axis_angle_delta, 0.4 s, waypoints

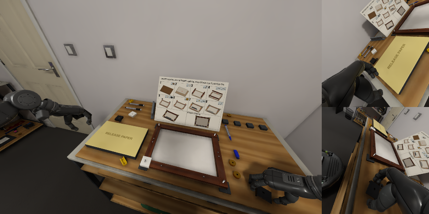R 269 -392 30, 0 0 -100, 62 79 0, 54, tips 15 12 124, 23 82 125, 6 81 125, -10 40 66, -21 39 60. L 520 397 137, 0 0 -100, -79 61 0, 40, tips 15 -19 124, 24 -74 126, 7 -74 126, -10 -40 66, -21 -39 60. Base. Head 0 30. Camera 134 0 530, 81 0 -59, 0 -100 0

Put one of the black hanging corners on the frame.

right position: 0.0 0.0 0.0; gripper: 4.1; thumb: 0.0 0.6 0.0; index: 0.0 -0.7 0.0; middle: 0.0 -0.5 0.0; ring: 0.0 0.0 0.0; little: -0.1 0.0 0.0
left position: 0.0 0.0 0.0; rotation: 0.35 0.94 -0.03 0.1; gripper: 4.0; thumb: 0.0 0.0 0.0; index: 0.0 0.0 0.0; middle: 0.0 0.0 0.0; ring: 0.0 0.0 0.0; little: 0.0 0.0 0.0
base: 0.0 0.0 0.0
head: -0.1 0.0
